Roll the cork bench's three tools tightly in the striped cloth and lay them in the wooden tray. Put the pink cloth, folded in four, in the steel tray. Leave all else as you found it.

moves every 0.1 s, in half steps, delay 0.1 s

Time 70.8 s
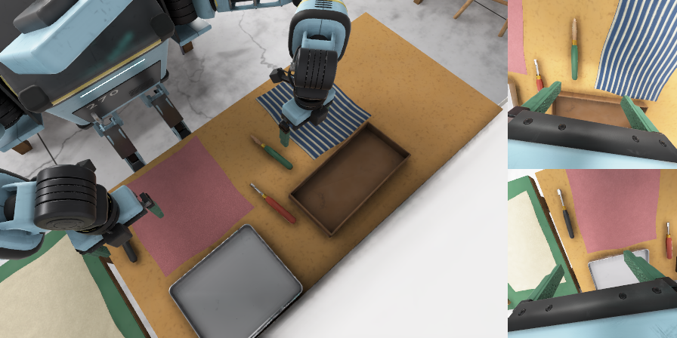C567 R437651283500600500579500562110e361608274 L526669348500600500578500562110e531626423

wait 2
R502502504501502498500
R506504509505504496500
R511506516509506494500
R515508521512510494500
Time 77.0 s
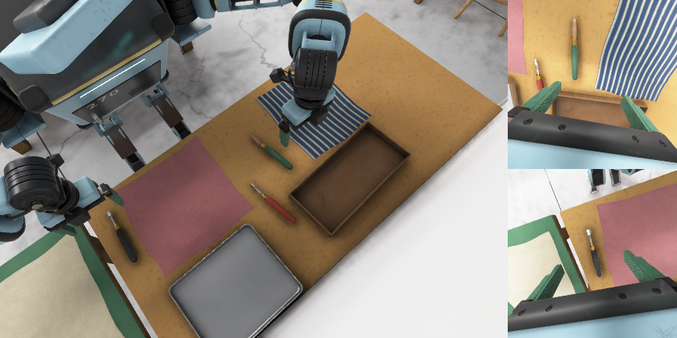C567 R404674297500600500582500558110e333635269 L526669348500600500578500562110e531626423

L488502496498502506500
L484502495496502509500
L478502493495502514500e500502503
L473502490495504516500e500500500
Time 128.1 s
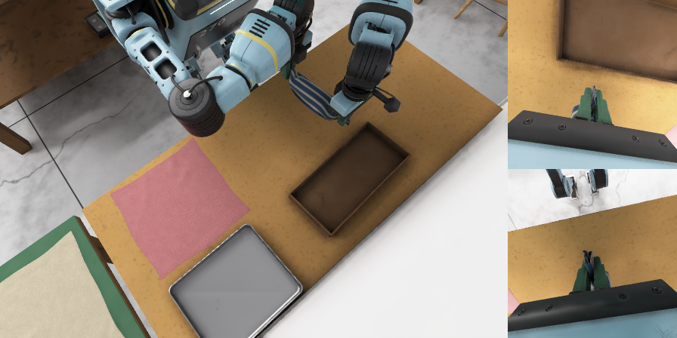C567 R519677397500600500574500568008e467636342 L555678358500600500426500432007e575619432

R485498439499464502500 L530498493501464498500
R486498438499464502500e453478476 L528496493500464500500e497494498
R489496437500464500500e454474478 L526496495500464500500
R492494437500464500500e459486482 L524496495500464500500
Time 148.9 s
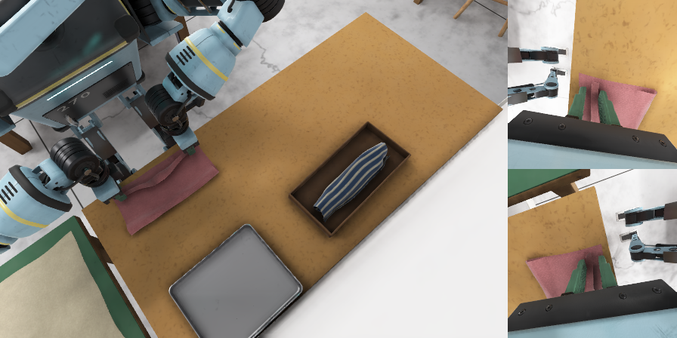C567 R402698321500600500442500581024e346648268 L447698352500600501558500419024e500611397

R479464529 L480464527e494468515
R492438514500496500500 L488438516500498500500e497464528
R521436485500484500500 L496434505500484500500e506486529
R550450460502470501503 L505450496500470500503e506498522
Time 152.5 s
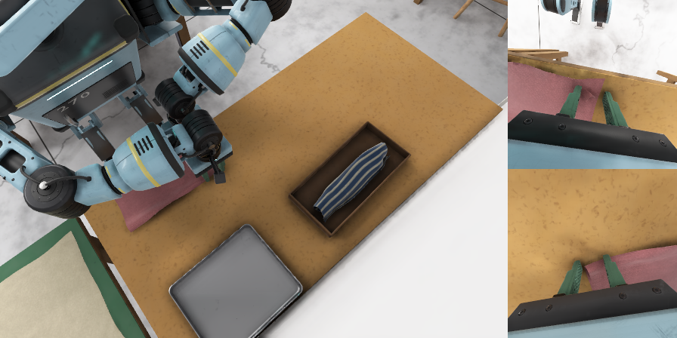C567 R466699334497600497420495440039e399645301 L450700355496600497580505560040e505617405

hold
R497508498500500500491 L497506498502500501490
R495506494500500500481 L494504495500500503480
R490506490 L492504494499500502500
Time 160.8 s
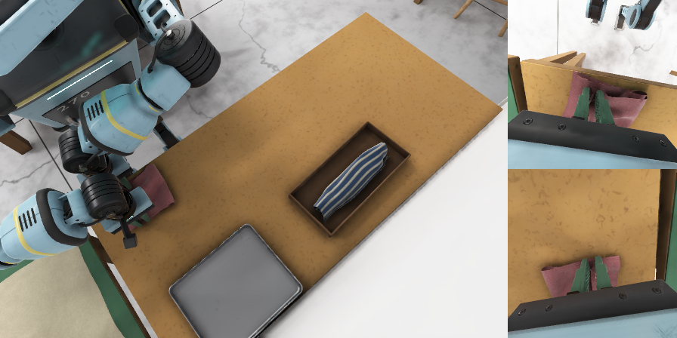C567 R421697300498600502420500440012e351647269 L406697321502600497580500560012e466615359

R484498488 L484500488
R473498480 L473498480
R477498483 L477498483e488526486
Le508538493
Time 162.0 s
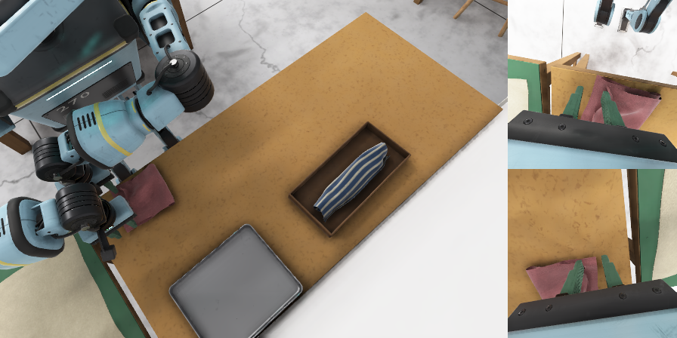C567 R413691293499600502420500440041e341645267 L396691316502600498580500560040e462628354

R522452497497500498500 L492454538503500502500
R518478499 L494478528503500502500
R507494500 L497492510
hold
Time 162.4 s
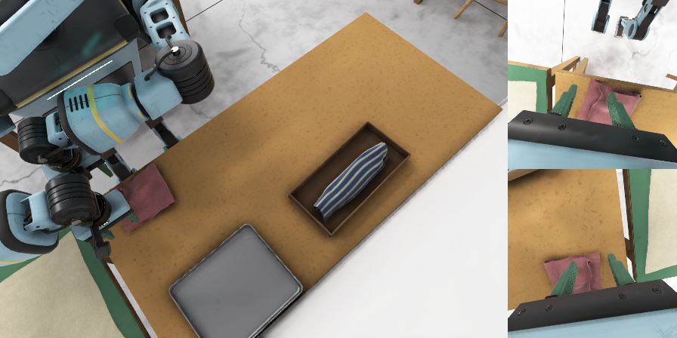C567 R416682293500600501420500440056e344640267 L395682322500600500580500560056e463623355

hold
R493536517502506494500e484514498 L520536497504506495500
R486570532504512491500 L535570493506512492500
R487580525505512494500 L529578494505510494500
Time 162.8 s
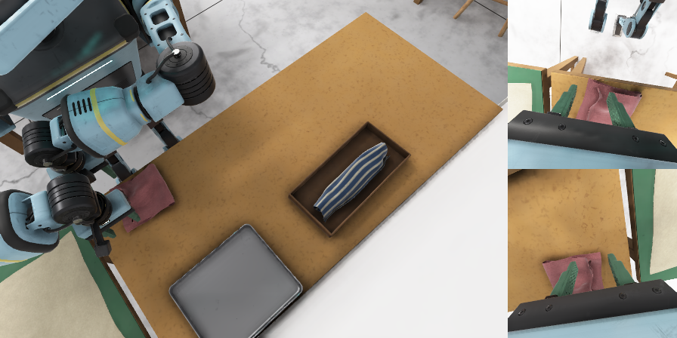C567 R415687295502600501418503442056e343641267 L397687321502600502582497557056e464624355

R493566512504506495500 L515564496502506497500e496524495
R498544506 L506542499e494512495
R500524503 L500522500e495510496
R500510500 L500510500
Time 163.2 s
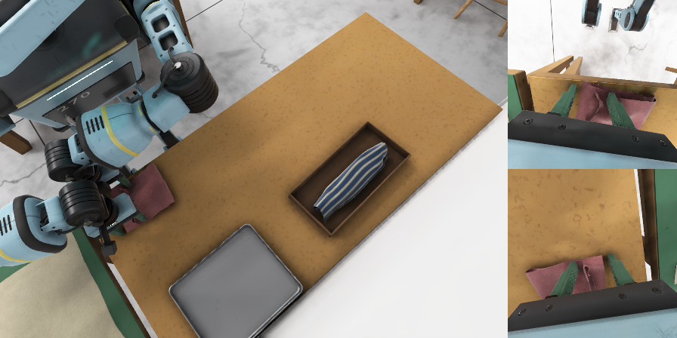C567 R414699298505600503416506446056e339649267 L400699320505600504584494554056e464630354

hold
L500506500501500498500
hold
hold
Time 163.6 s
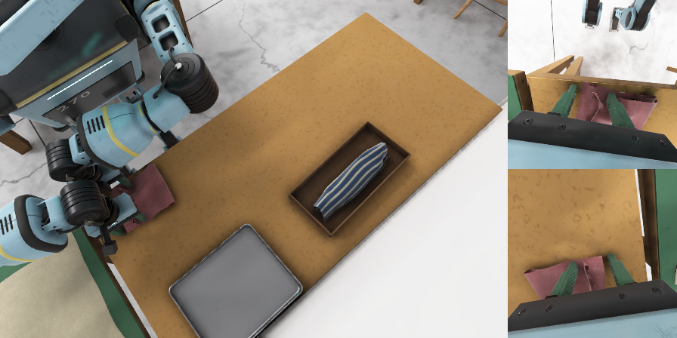C567 R414699298505600503416506446056e339649267 L400699320505600503584495554055e464631354

R505506504500500500487 L505506504501500498487
R510506507500500500472 L510504507501500498473
R516506509 L514504511
R514506508501500498490 L516504509503500500490
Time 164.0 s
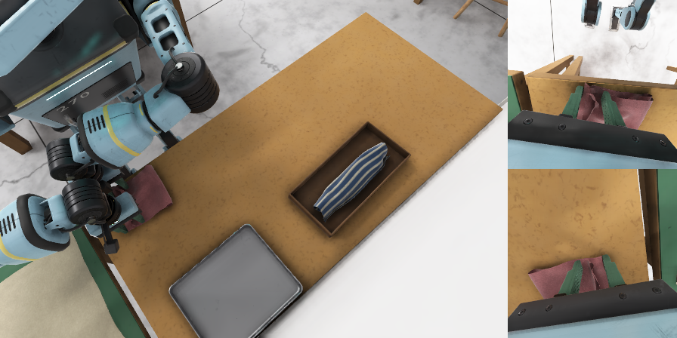C567 R415699299505600503416505446031e341649267 L401699321505600503584494554029e465630355

R511506506501500498490 L512504507502500501490
R511506506500500500490 L511504508500500500490
R511506506499500502490 L513504509500500500491
R512506507500500500491 L514504508503500500492
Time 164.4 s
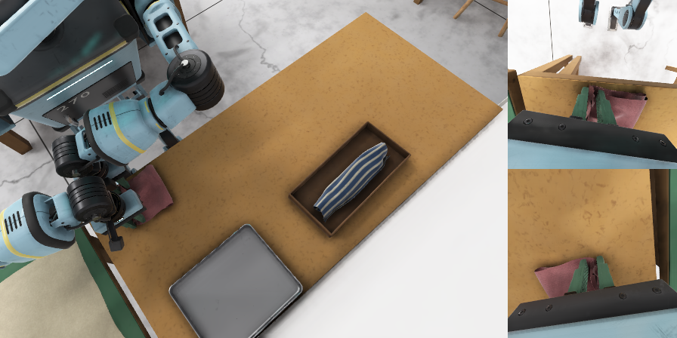C567 R418699300505600503416506446013e343650268 L403699323505600503584494554012e467630356

R512506507500502500494 L514504508503500500494
R512504507499500502495 L514502508500500500500
R513490509498500503500 L514490511498498503500
R514474511496500505500 L517474510498498506500
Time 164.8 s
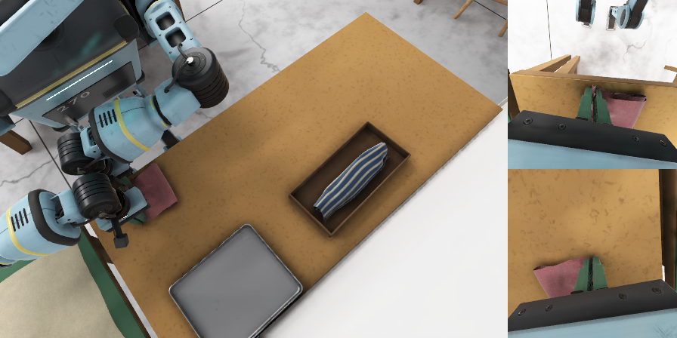C567 R420699302505600503416505446004e346650268 L406699324505600503584494554005e470630357

R516462512495500506500 L517462510497500508500
R513464512497500508500 L514464511495500506490
R510478507 L508478506
R503492502499500502500
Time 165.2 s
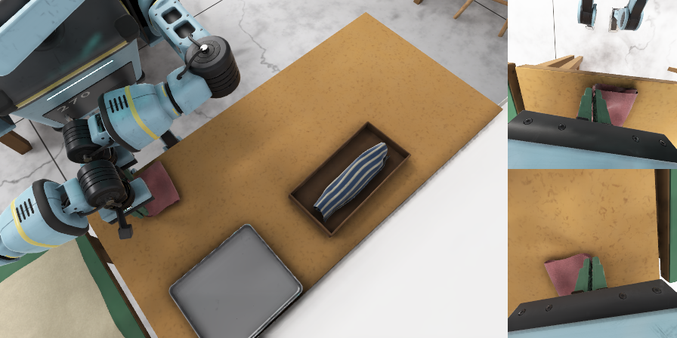C567 R423692304500600500416500446004e353646269 L409692327500600500584500554004e476627362

hold
L500500500
hold
hold
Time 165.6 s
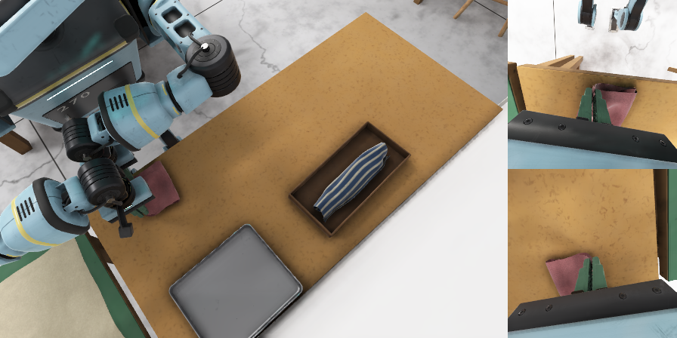C567 R423692304500600500416500446004e354645270 L409692327500600500584500554004e477627362

hold
hold
L502500501
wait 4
R517472510e521478505 L516472509
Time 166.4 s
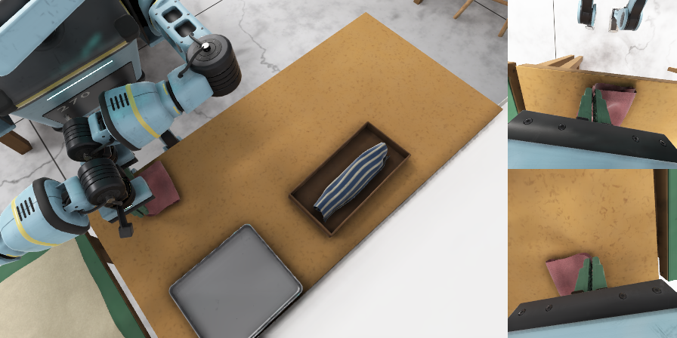C567 R423692304500600500416500446004e354645270 L410692327500600500584500554004e477627363

R533444522e539462511 L533444519500502500500
R540428527500504500500 L543428526500504500500
R533428522502510501500 L543428526500510500500
R524428511502520501500e528442513 L541430518500520500500
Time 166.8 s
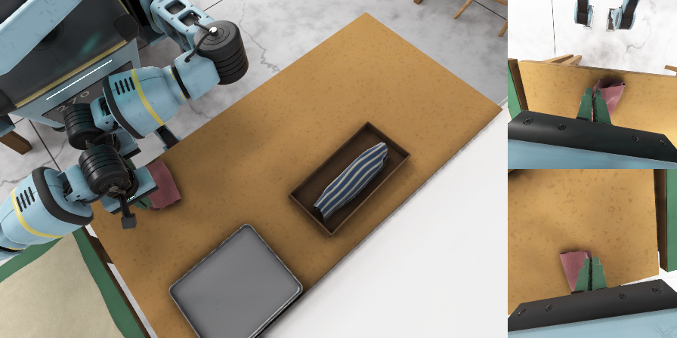C567 R429682308500600500415500447004e361639272 L415682330500600500585500553004e482621368

R516436502500530500500e513434509 L541436512500528500500e526468539
R512456491500536500500e502456507 L540456502500534500500e520482530
R509476482501536498500 L540476490500538500500
R508490476501538498500 L540490482500538500500
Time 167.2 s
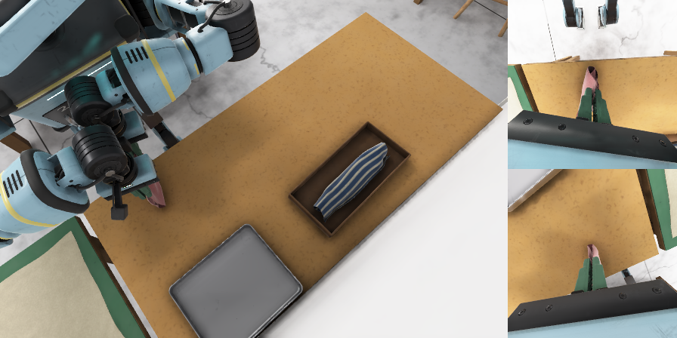C567 R432669309499600501406500465004e365628274 L424669333500600499593500536004e488616376

R506492475500538500500 L540492480500538500500
R505490476500538500500 L540490480498538499500
R505490479500538500500 L539490481498538499500
R505490479500538500500 L538492478500538500500
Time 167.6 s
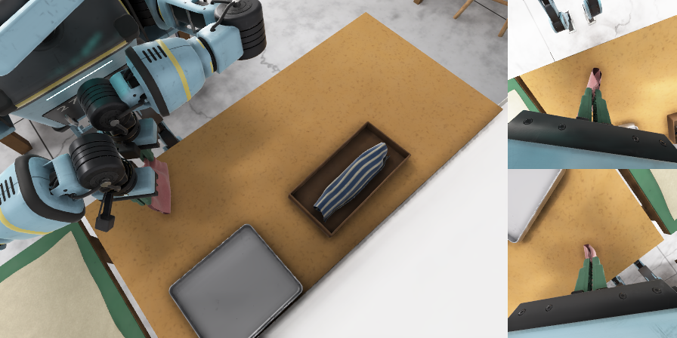C567 R434667304500600501400500492003e364627274 L433666329500600499600500508004e492618379

R506490482500538500500e498490499 L539492477500538500500
R506490482501538498500e494486501 L539492474500538500500
R506492485501538498500 L538490476497540500500
R506492485500538500500 L538492476497540500500e505502506
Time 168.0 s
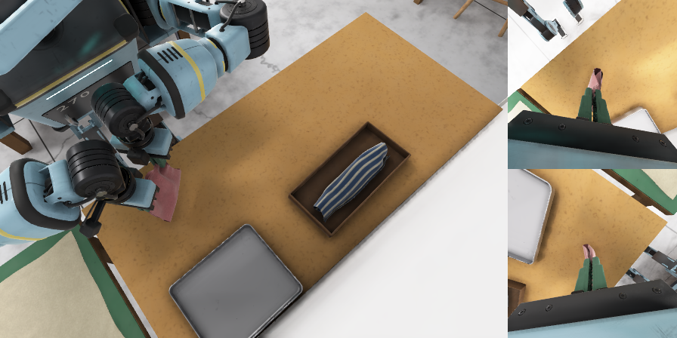C567 R435665300501600502402500521003e363625274 L441664324499600499598500480004e493620381

R509488487500538500500 L539490471500538500500
R509490487500538500500 L537492470500538500500
R507494488501538498500 L534492471499538502500
R508492489501538498500 L534490471499538502500
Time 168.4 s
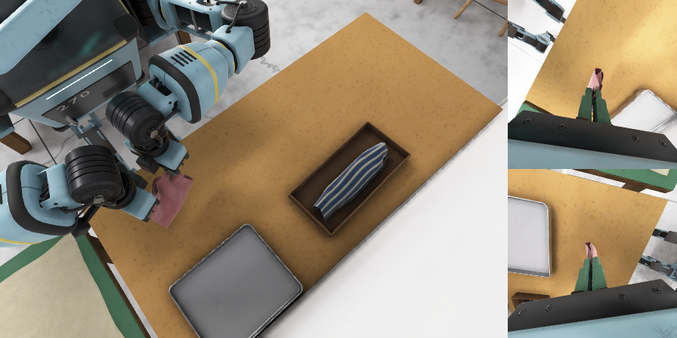C567 R437663297501600502412500548003e363623274 L449663318499600498588500452004e494621381

R510490490500538500500 L535490469498538499500
R512490491500536500500 L534492468498538499500
R512490491501534498500 L530492470499536502500
R506494495501522498500 L519494481500524500500
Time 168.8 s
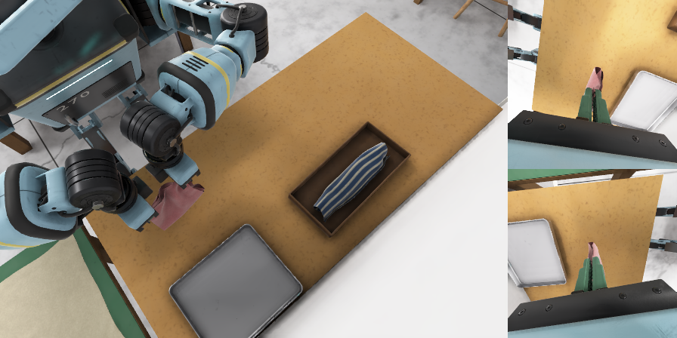C567 R439661294502600502429500571003e364622275 L457660312498600498571500430004e493623379

L508498493
hold
hold
hold
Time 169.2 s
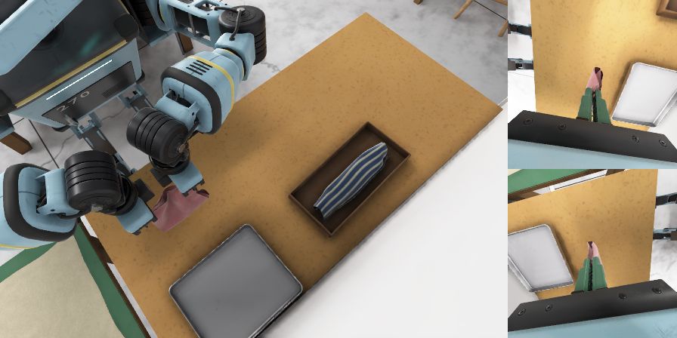C567 R440660294503600503437500577003e364622275 L459660309498600498563500423004e492623378

hold
hold
hold
hold
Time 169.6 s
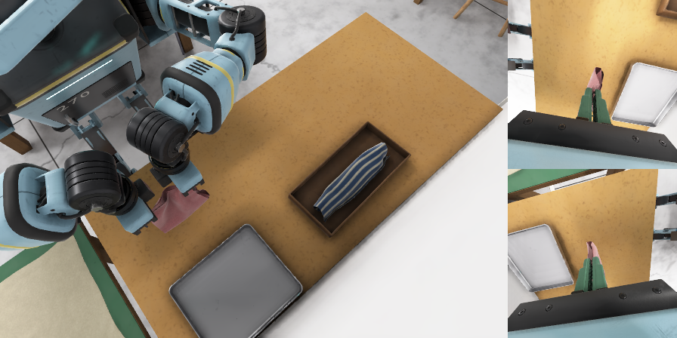C567 R440660294503600503436500577003e364622275 L459660309498600498563500423004e492623378

hold
hold
hold
hold
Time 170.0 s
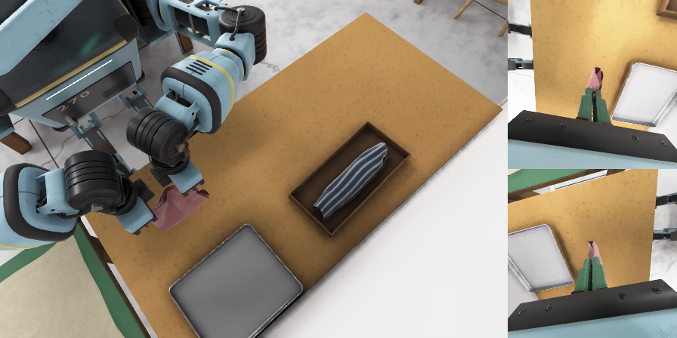C567 R440660294503600503436500577003e364622275 L459660309498600498563500423004e492623378

hold
hold
hold
B502500499
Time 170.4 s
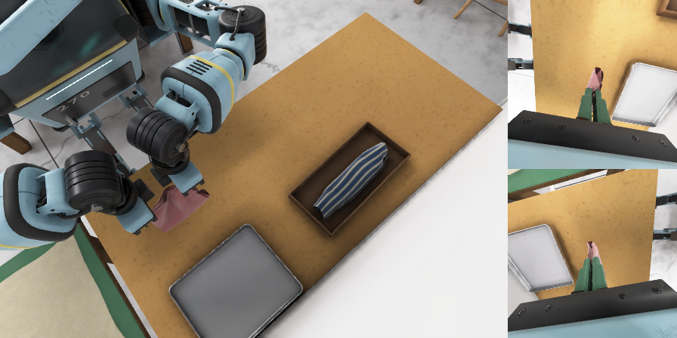C567 R440660294503600503436500577003e364622275 L459660309498600498563500423004e492623378

B511500496
B522500492
B526499490
B518499493
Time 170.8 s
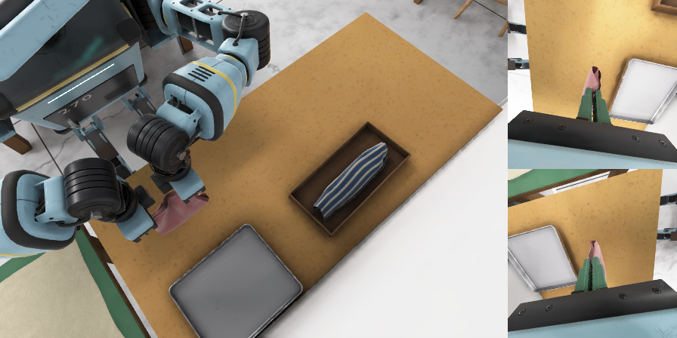C567 R442660288503600502438500578003e366622272 L461659303498600498562500422004e495623373

hold
hold
R497494508
hold
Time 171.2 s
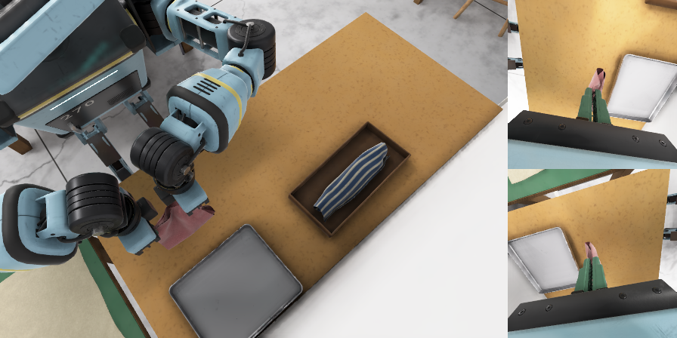C567 R442659285503600502438500579003e367622268 L462659300498600498561500421004e497623368

hold
hold
hold
hold
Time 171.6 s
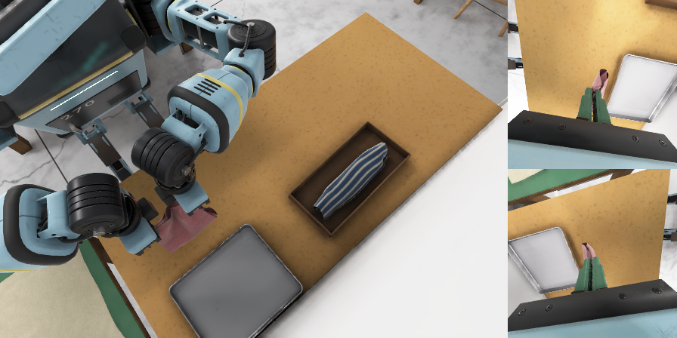C567 R443660285503600502438500579003e367622268 L463660300498600498562500421004e497623368

hold
hold
hold
hold
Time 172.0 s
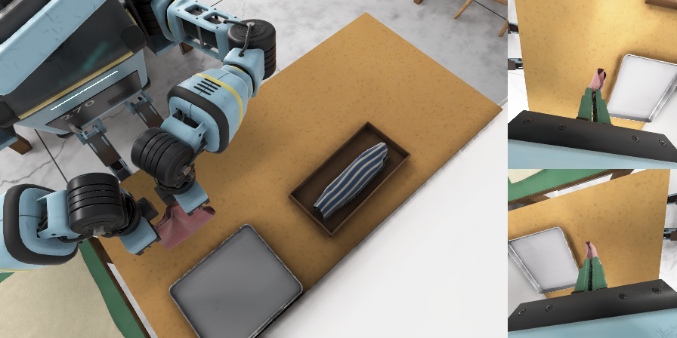C567 R443660285503600502438500579003e367622268 L463660300498600498562500421004e497623368

hold
hold
hold
hold
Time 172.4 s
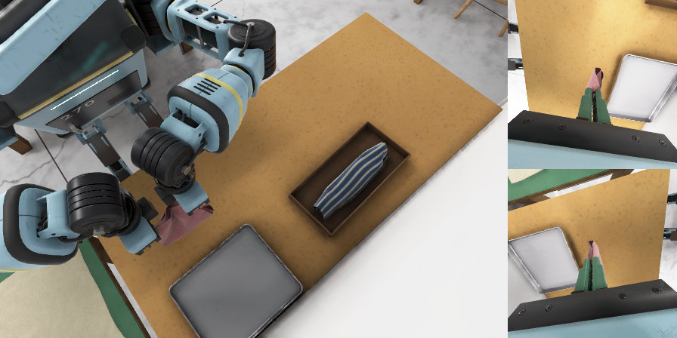C567 R443660285503600502438500579003e367622268 L463660300498600498562500421004e497623368

hold
hold
hold
hold
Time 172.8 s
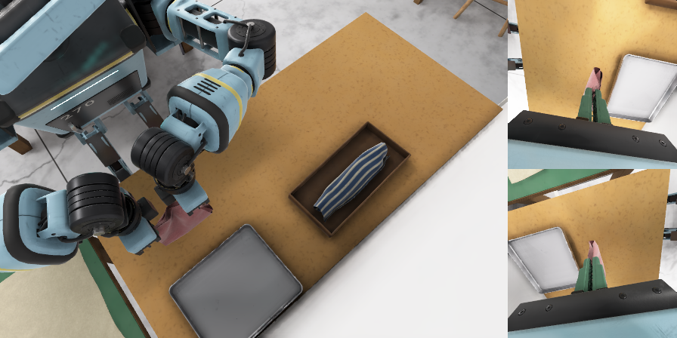C567 R443660285503600502438500579003e367622268 L463660300498600498562500421004e497623368

hold
hold
hold
hold
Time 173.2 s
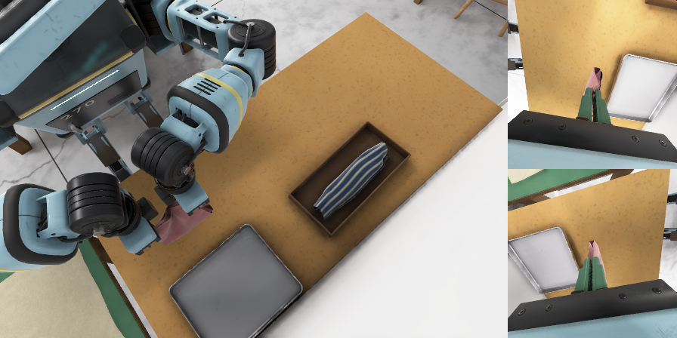C567 R443660285503600502438500579003e367622268 L463660300498600498562500421004e497623368

hold
hold
hold
hold
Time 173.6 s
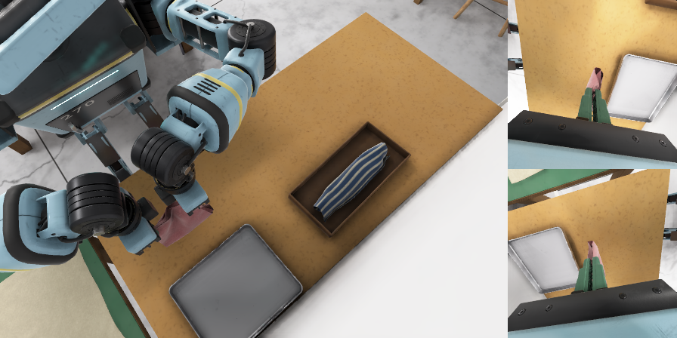C567 R443660285503600502438500579003e367622268 L463660300498600498562500421004e497623368

hold
hold
hold
hold
R527504467490500493500 L527504470490500493500
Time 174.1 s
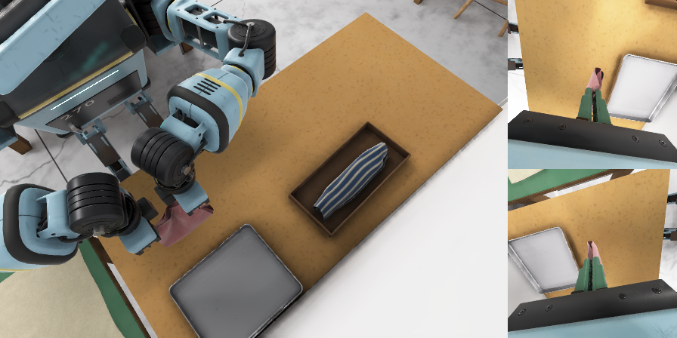C567 R443660285503600502438500579003e367622268 L463660300498600498562500421004e497623368

R552508436479500485500 L553508438480500483500
R564510423476500482500 L566512424477500481500
R563510422474500481500e518500509 L564510423475500479500e492502491
R561510423474500481500e520500510 L564510423475500479500e490500490
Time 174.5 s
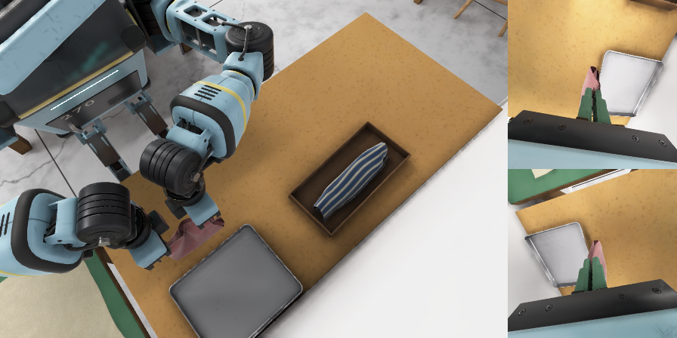C567 R452661274512599491439514578003e370622269 L471661290507599488561486422004e495623366

R563508422474500481500e522504511 L563508425474500481500e489502484
R564508423474500481500e524508511 L566510424474500481500e488508489
R564508423473500480500e526510512 L567510423474500478500
R564510423474500481500e528516513 L564510423474500478500
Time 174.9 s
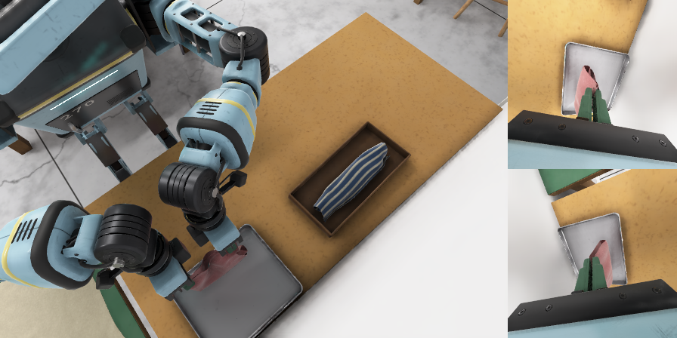C567 R465663258524593474442536573003e375623272 L485663274520593471558464427004e493624363

R563510422474500481500e531518515 L563508425475500479500
R561508423474500481500 L565508426475500479500
R558512428476500482500 L561516431477500481500
R541524451 L541524451
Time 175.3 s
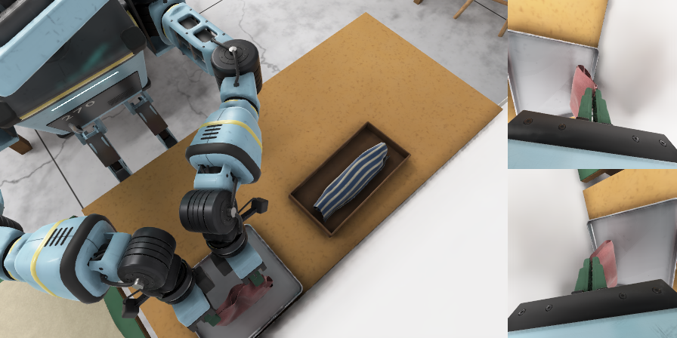C567 R478666242536583458448556565003e382627275 L499665258533583456551444434004e488628358

R518542479498500499500 L517540477498500499500
R496544505508500506500 L495544506510498507500
R481542523516500512500 L481540526518498513500
R472536531521500518500 L472536534523500517500e495502496
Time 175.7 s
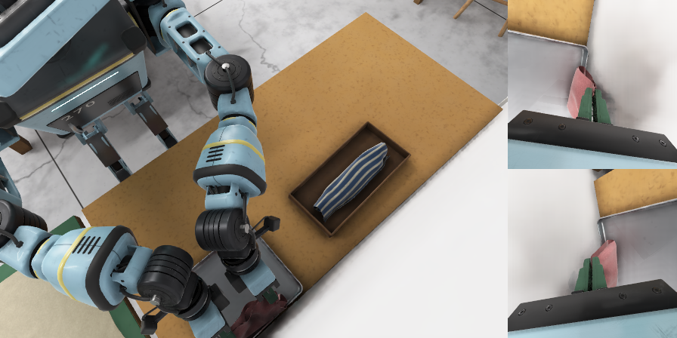C567 R483673236538581456450558564003e387632278 L504673252535581454550442436004e484633354

R469536535523500519500 L469534535524500518500
R471536536521502518500 L471536536523500517500
R469540535521502518500 L471542536523500517500
R473540533520500517500 L473540533520500517500
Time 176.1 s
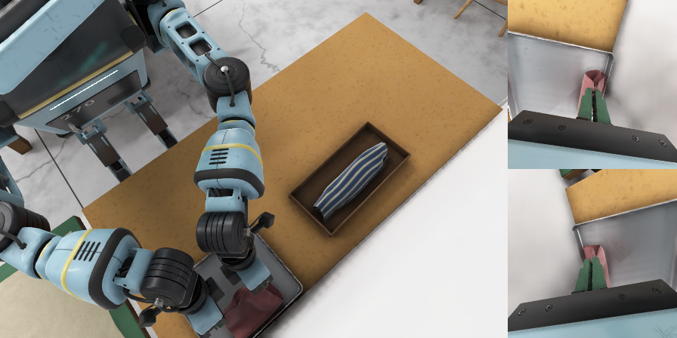C567 R477681243526591469443541572003e387634279 L498681259525591468556459428004e484634354

R475542531518500516500 L475538531519500514500
R476542529517500515500 L476540529518500513500
R477540528516500512500 L477538528516500512500
R478536523513500509500 L481536526513500509500
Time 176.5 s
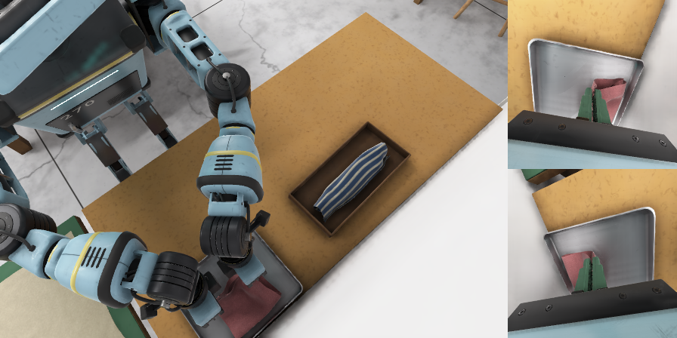C567 R471689250515597482439524576003e388638279 L492689266515597481560476423004e483638353

R480532520510500510509e494508498 L483534523511500508510
R488520513 L489520514506500505508
R496506505
R499500502500500500497 L499500502500500500497
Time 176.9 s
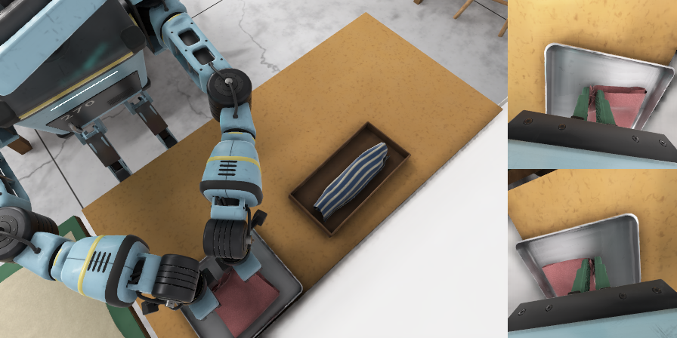C567 R468696254509599489438514577012e387640278 L489696271509599489561486422013e483642354

R500500500500500500494 L500500500500500500494
R501500498500500500494
R500500500500500500508 L500500500500500500507
L500500500
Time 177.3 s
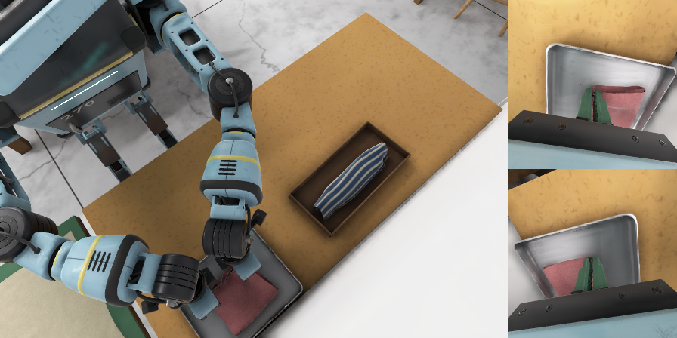C567 R468696254509599489438514577004e387640278 L489696271509599489561486422005e484642354

R500500500
hold
hold
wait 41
R491500513500500500506 L491498513500500500506e514492508
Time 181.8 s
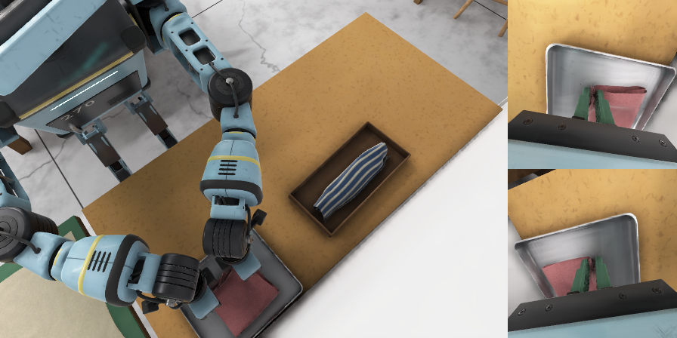C567 R468696254509599489438514577012e387640278 L489696271509599489561486422012e484642354

R479498525500500500512 L479498525500500500512
R474496528 L476496529
R476492529 L476492529
R479460525 L478458526
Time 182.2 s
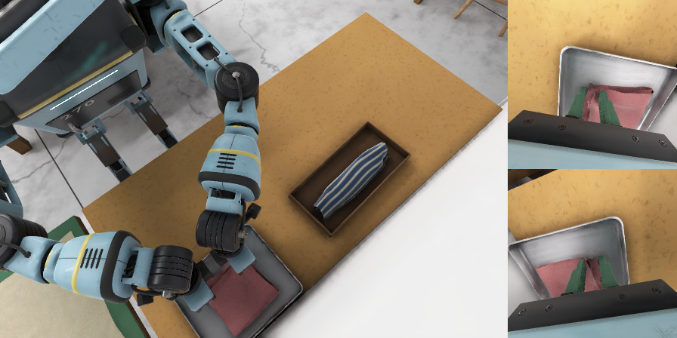C567 R464695259509599489438515577024e382640275 L485695275509599489561485422024e488641357

R482428521 L482422524
R474414525503500500500 L481410533
R462422532503502502508 L480422550503500500509e528456533
R445440531503502502500 L487442572505500504500
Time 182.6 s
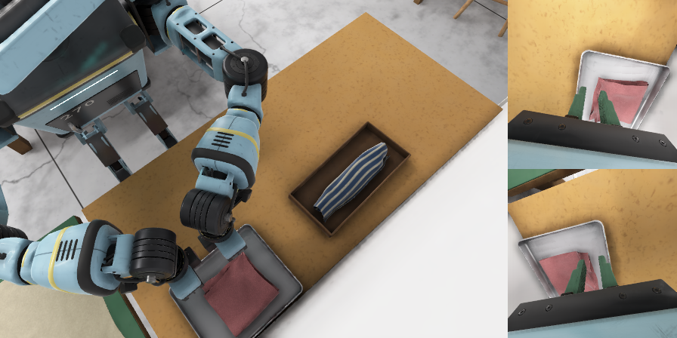C567 R459683264509599489438514577024e377634271 L481682281509599489561485422024e493635362

R427458531505500504509e439474472 L493460587505500504516
R416470530506500505500 L499472596506500505500
R413474530506500505507 L496476599506500505507
R413476528506500505500 L498476600506500505500
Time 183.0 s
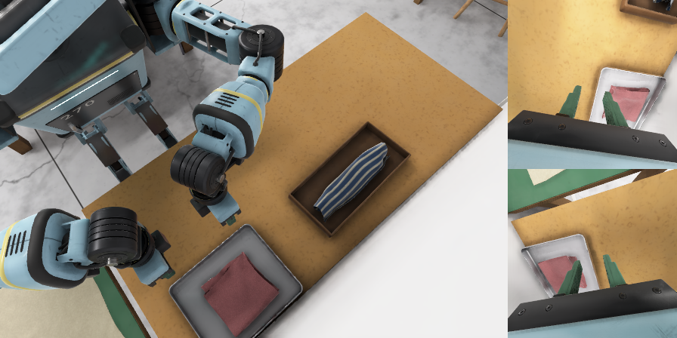C567 R445672271507599491438511578040e364629266 L479672299507599491561489422041e503630374

R413476528506500505508 L499476599506500505507e537490572
R411476529506500505500 L499474599506500505500e531484570
R413474530506500505507 L499474599506500505508
R413474530506500505500 L499476599506500505500
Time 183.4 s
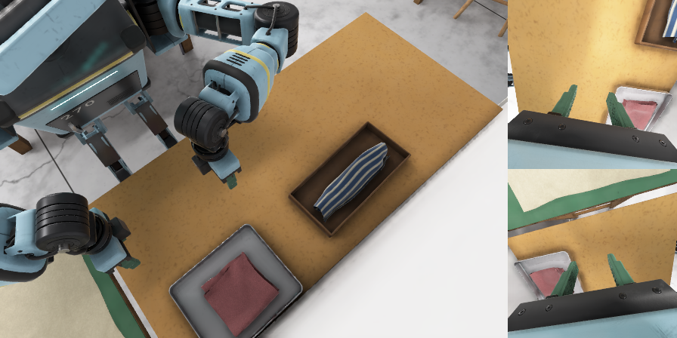C567 R426667277505600495438507578055e349628262 L478667320505600495561493421055e511628389

R411476529505500506508e431488496 L499476599506500505507
R411476529506500505500e431488499 L499476599506500505500e514474582
R420476528506500505500e436490503 L497476592506500505500e511472580
R448486516 L497486558e504486548
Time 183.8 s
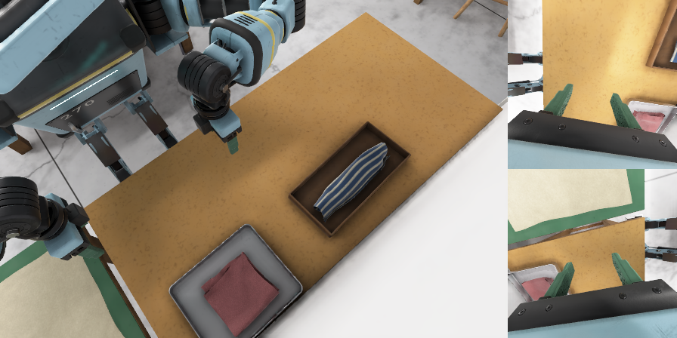C567 R407662283502600498438503578070e334626261 L478661341502600498562497421070e515625406

L500496520
R500502500
hold
hold
